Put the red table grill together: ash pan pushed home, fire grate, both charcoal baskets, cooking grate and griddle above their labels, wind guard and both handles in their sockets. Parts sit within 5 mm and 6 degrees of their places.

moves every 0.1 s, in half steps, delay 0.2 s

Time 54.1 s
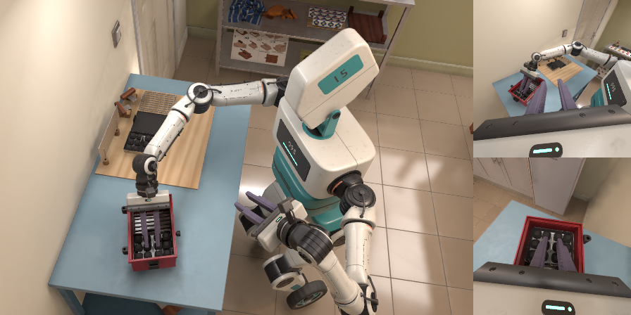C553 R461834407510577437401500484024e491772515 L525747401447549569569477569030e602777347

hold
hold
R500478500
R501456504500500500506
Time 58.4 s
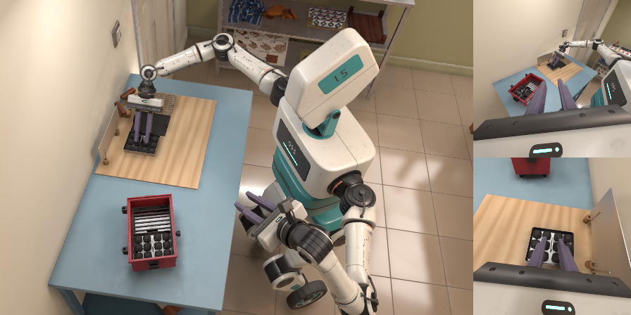C553 R436847523492577437401500513030e511778589 L525747401447549569569477569030e602777347

hold
hold
hold
hold
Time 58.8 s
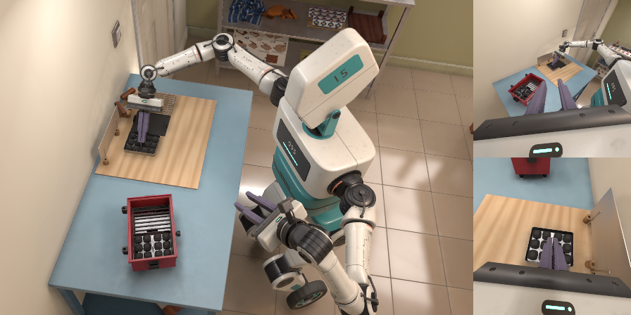C553 R436847523492577437401500513003e511778589 L525747401447549569569477569030e602777347

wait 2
R500474497
R502450489500498500500
R507436458498496501500
R517440427498494501500e489476488
R520446407500492500500
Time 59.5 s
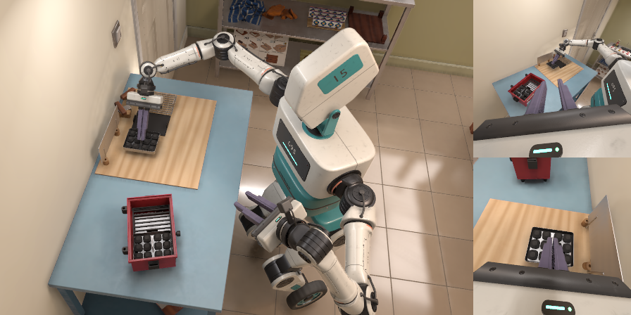C553 R436841522492577437401500512003e511776589 L525747402448549569569477569030e602777347

R522452403500490500500
R524456402498490501500
R521454402497492500500
R522454403499490498500
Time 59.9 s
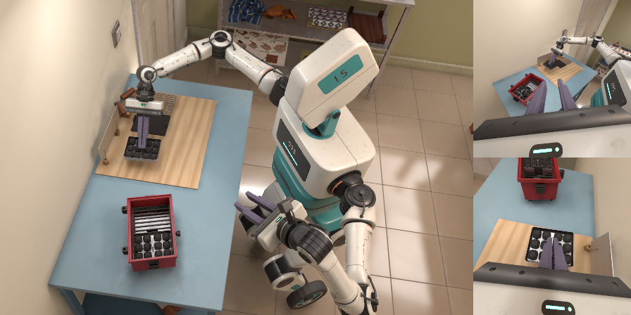C553 R441831502496577437400500505003e508772585 L525747401447549569569477569030e602777347

R524454402500490500500e471472452
R524454402498492501500e474466450
R524456402498492501500
R521462402498490501500
